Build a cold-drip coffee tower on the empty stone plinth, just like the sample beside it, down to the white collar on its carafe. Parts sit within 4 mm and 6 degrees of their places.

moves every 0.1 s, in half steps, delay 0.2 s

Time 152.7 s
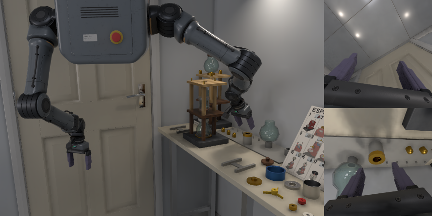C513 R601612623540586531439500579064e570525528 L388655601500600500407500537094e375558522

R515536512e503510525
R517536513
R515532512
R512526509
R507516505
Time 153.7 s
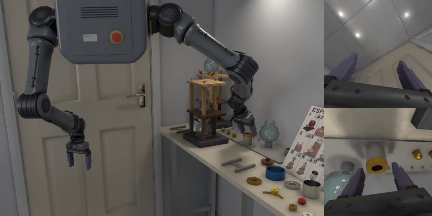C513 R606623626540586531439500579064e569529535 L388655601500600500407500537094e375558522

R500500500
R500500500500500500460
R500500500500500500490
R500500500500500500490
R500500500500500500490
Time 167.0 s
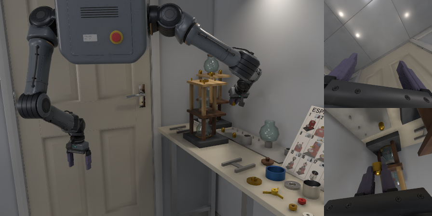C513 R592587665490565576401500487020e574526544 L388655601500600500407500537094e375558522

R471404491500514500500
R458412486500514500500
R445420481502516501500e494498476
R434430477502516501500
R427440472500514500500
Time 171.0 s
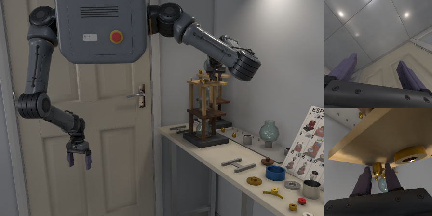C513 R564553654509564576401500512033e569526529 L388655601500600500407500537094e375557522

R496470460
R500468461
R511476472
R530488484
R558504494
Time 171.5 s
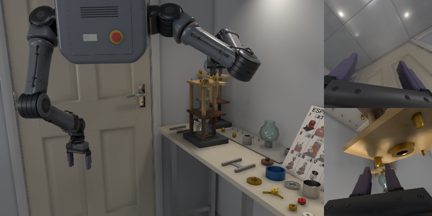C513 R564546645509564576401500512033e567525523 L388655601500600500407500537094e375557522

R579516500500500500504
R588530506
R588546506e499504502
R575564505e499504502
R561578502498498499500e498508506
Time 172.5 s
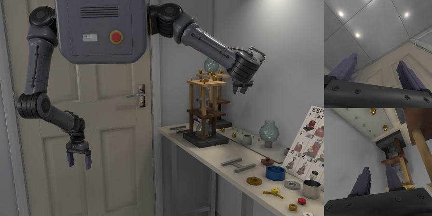C513 R595574646501569572400500502037e567526525 L388655601500600500407500537094e374558522

R498608506479472498500
R497604507480472497500
R495604507482474495500
R495600509485476494500
R492594510485480494500
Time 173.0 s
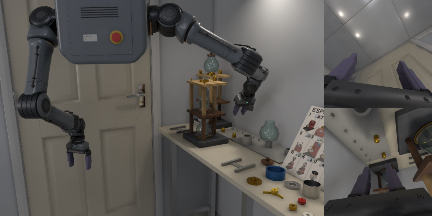C513 R596604647485581557403500475037e575523542 L388655601500600500407500537094e374558522

R494570510489486496500
R494546510494492498500
R496522505496496499500
R497508501
hold
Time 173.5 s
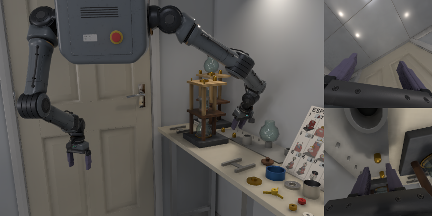C513 R594623650480586546408500461037e573528561 L388655601500600500407500537094e374558522

hold
hold
hold
R501500498
hold
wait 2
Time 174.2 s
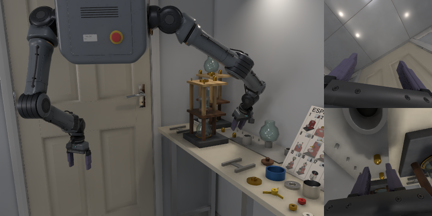C513 R594623650480587546408500461037e573529562 L388655601500600500407500537094e375558522

R497514507
R492528514
R488536519
R492536521
R494532517
R495526513
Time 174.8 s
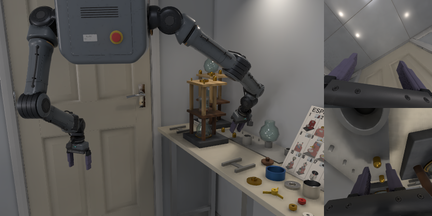C513 R593628653480587546408500461037e571532566 L388655601500600500407500537094e374558522

R497514507
R499504504
hold
R501500498500500500463
R500500500
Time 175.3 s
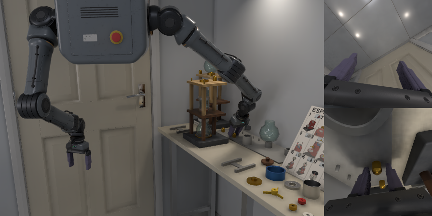C513 R592634656480587546408500461037e568534573 L388655601500600500407500537094e374558522

hold
hold
hold
hold
hold
hold
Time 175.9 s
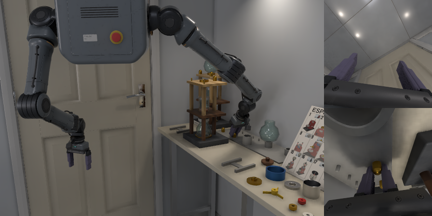C513 R592634656480587546408500461020e567534573 L388655601500600500407500537094e375558522

R500482500
R500460500
R499438502500498500500
R495422507500496500500
R489408513500496500500
R487400517500494500500
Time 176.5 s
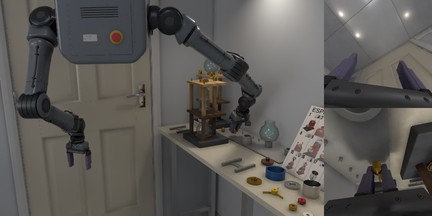C513 R591626656480587546408500461020e571531568 L388655601500600500407500537094e375558522

R485398518500494500500
R482400519499494502500
R480400518499492502500
R481400521502492501500
R480400520502492501500
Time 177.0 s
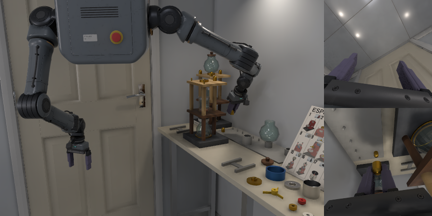C513 R588599660479587545410500457020e578520562 L388655601500600500407500537094e375558522

R478400519499492502500
R475400520499492502500
R469402518500492500500e516446515
R460406515500492500500e519428507
R451412511500492500500e516430508
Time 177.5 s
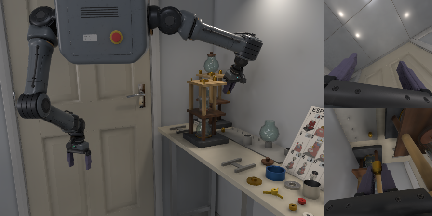C513 R582572665475587543413500450020e582509564 L388655601500600500407500537094e375558522

R438424504499494502500e510444502
R424436497499494502500e506458500
R413452488499492502500e503474497
R406466483500492500500e501488496
R402480477500494500500e500500500
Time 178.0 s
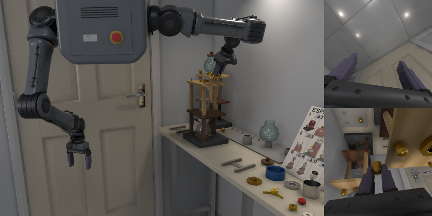C513 R566549667473587542417500445020e586493565 L388655601500600500407500537094e375558522

R400488475499494502500e499504502
R404500476501494503500e499502508
R416508479
R442514484500496500500
R468518490
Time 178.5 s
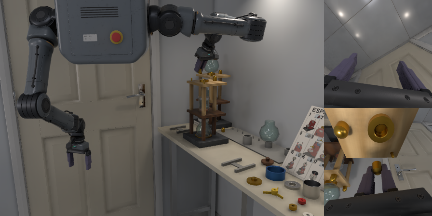C513 R540544661470587540420500440020e586492566 L388655601500600500407500537094e374558522

R486512497
hold
hold
hold
hold
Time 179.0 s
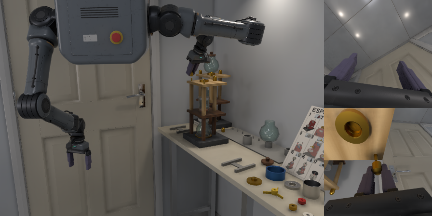C513 R531547659470587539421500439020e585495567 L388655601500600500407500537094e374558522

hold
R500502500
R500506500
R500510500
R501510498
R500510500
R500510500
R500510500
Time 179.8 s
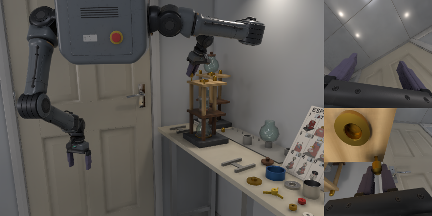C513 R531549659470587539421500439020e585495567 L388655601500600500407500537094e375558522

R500510500
R500510500
R500510500
R500510500
R500510500
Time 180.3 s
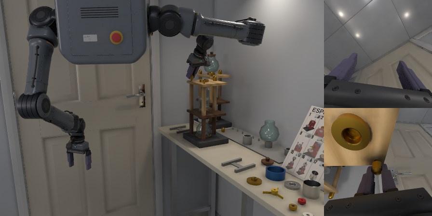C513 R531552659470587539421500439020e585496567 L388655601500600500407500537094e375558522

R500508500
hold
hold
R500500500
hold
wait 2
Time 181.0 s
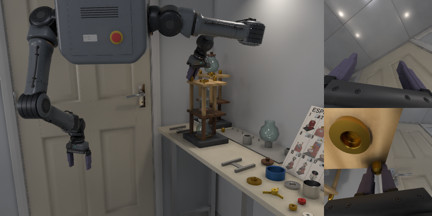C513 R531554659470587539421500439020e585496566 L388655601500600500407500537094e374558522

R500500500500500500513
hold
hold
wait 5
R505482491
R513466482
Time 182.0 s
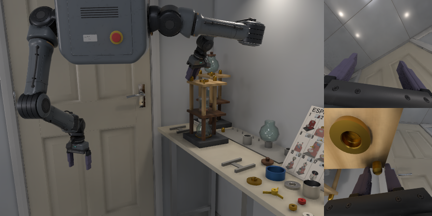C513 R531554659470587539421500439033e585496566 L388655601500600500407500537094e375558522

R521456478
R523454479501500503500
R539462481503502503500
R561472480507506505500
R584482483510508508500
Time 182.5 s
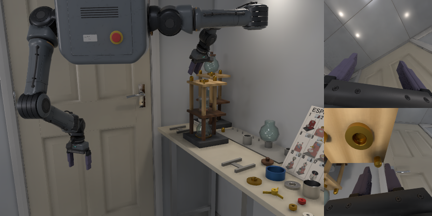C513 R535545655469587540421500439033e587476560 L388655601500600500407500537094e375558522

R601490483512510509504
R608500488514512509500
R607512496515514510500
R599526504515514510500
R590540511514512508500
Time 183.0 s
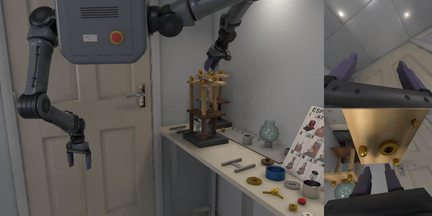C513 R558541650468580550416500446037e581453546 L388655601500600500407500537094e375558522

R576560518514512508500
R564576524514512508500
R547590522513512505500
R536598518511512504500
R527604513509508504500
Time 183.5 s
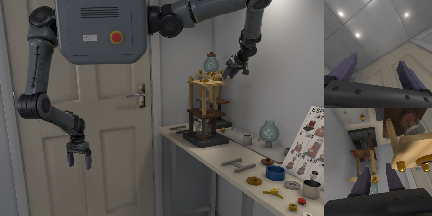C513 R582554654468570564410499455037e584463547 L388655601500600500407500537094e375558522

R521606506506504502500
R514606503
R509608504
R505610508
R501608515501502498500
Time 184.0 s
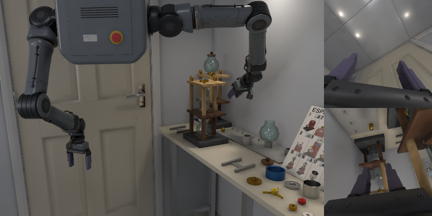C513 R589582656469564570408500460037e587483556 L388655601500600500407500537094e374558522

R495604524
R490600532
R483594545
R478582552
R480558546
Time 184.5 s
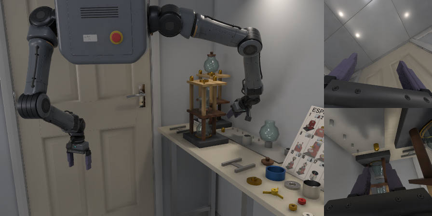C513 R589611662470564571408500460037e582508567 L388655601500600500407500537094e374558522

R485536533
R494518517
hold
hold
hold
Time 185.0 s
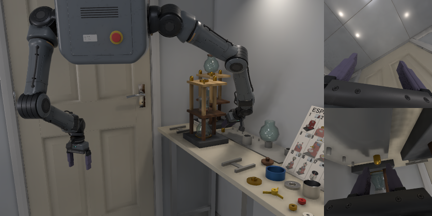C513 R585625672470564571408500461037e574523578 L388655601500600500407500537094e374558522

R495510513
R491520524
R486526531
R487528529
R490526526
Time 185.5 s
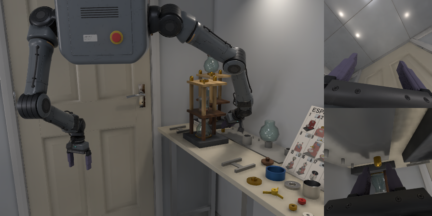C513 R584627674470564571408500461037e571526581 L388655601500600500407500537094e375558522

R491518522
R496510511
hold
hold
R500500500500500500463
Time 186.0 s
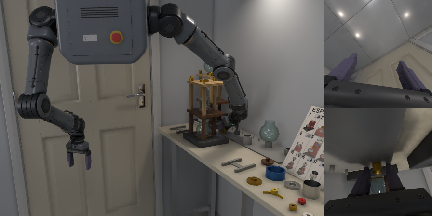C513 R581633680470564571408500461037e563533589 L388655601500600500407500537094e374558522

hold
hold
hold
hold
hold
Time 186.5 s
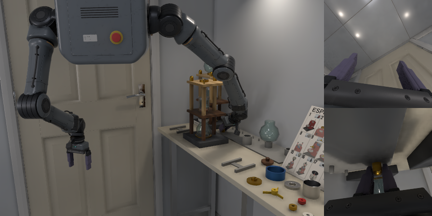C513 R581633680470564571408500461021e563533589 L388655601500600500407500537094e374558522

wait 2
R502482501
R503460499
R504436495
R502418490
R502406484499498502500e559414456
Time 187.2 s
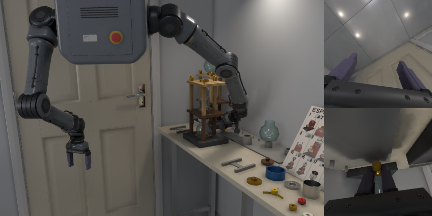C513 R581629680470564571408500461020e567529586 L388655601500600500407500537094e375558522

R504400478499494502500
R505398476500492500500
R501398475500488500500
R499398474501486503500
R502396473501484503500
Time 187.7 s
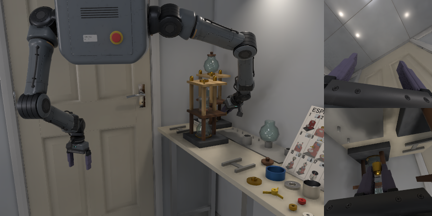C513 R582604675469565570409500459020e582506573 L388655601500600500407500537094e375558522

R503398469500484500500
R501398468500484500500
R498400465499482502500
R496402460499482502500
R488406453500482500500
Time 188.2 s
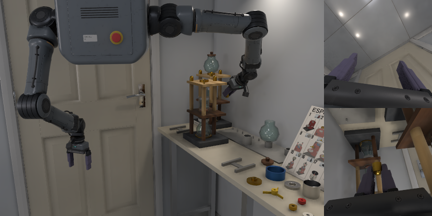C513 R582576667460565565415501447020e587487560 L388655601500600500407500537094e375558522

R479412449502482501500
R464426443501482503500
R449438438499482502500e487452444
R435454435499484502500
R424468435499484502500
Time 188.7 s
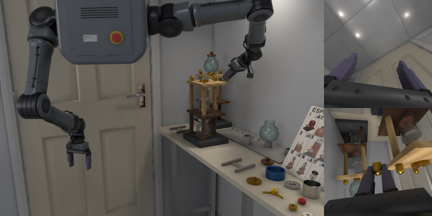C513 R577551654450564558425501434020e586471547 L388655601500600500407500537094e375558522

R417480436500484500500
R415488437500484500500
R417498443499486502500
R427506451501490503500
R449512466502494501500
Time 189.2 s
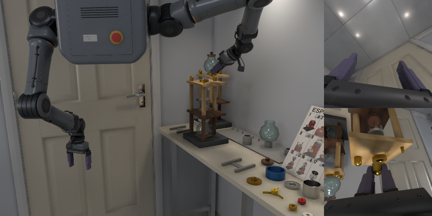C513 R557543636442565550435500424020e580459533 L388655601500600500407500537094e375558522

R469516480500496500500
R488512491
hold
R500500500
hold
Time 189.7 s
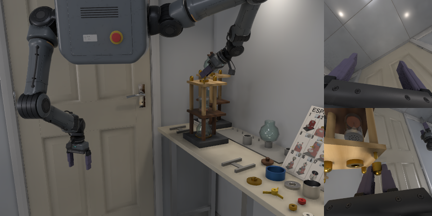C513 R544546628439564546439500420020e579457530 L388655601500600500407500537094e374558522

hold
hold
hold
R501498503
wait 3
R500502500
R500508500
R498510499
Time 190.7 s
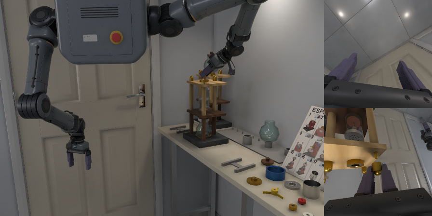C513 R544546628439565546439500420020e579457530 L388655601500600500407500537094e375558522

R498510499
R500510500
R500510500
R500510500
R501510498
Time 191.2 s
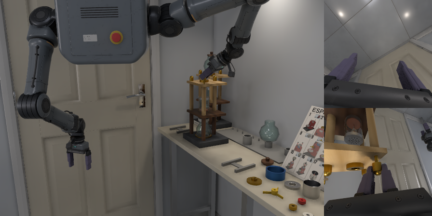C513 R544549628439564546439500420020e579458531 L388655601500600500407500537094e374558522

R501512498
R500512500
R500510500
R500508500
R500506500
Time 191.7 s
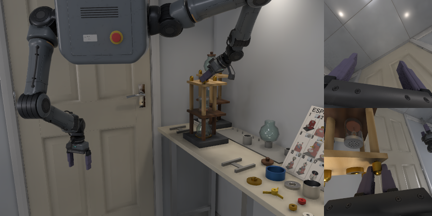C513 R544552628439564546439500420020e580459532 L388655601500600500407500537094e374558522

R500504500
hold
hold
R500500500
hold
hold
hold
R500500500500500500513
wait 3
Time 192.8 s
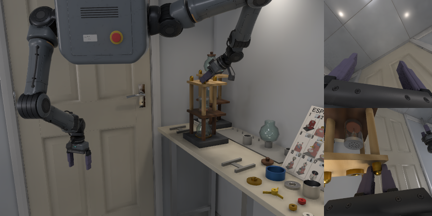C513 R544553628439564546439500420020e580459533 L388655601500600500407500537094e374558522

hold
hold
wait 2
R512488492
R526476482
R535468477
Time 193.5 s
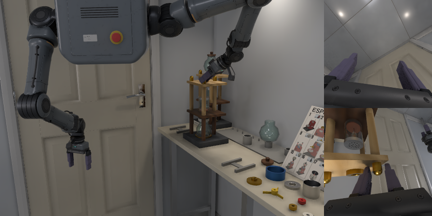C513 R544552627439564546439500420033e580459533 L388655601500600500407500537094e375558522

R535470475
R545486478497504497500
R557506481494510493500
R575526484491516490500
R590540483490522488500
